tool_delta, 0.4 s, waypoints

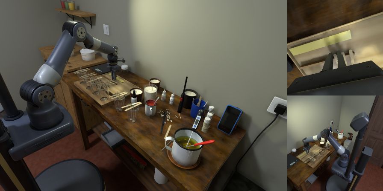R -208 587 1150, 0 100 0, 69 0 -72, 16. Base. Camera 618, 2 54 84, 100 -4 0

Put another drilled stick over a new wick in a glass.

R500500503 B500500500
